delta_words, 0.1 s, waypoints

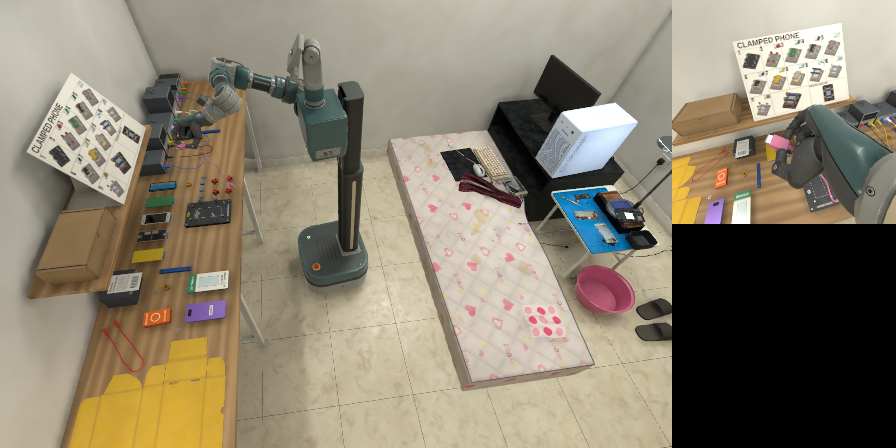R -515 812 929, -32 72 -62, -92 -7 38, 7, tips 19 31 106, 18 62 109, 6 45 62, -10 43 56, -22 42 51. Base. Camera 1305, -1 80 60, 100 1 0

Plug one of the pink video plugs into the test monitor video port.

R left 3 up 14 away 12 tipnear 1 cw 5 close 7t500505497i501493497m500499501r500500500l501499501 B500501500
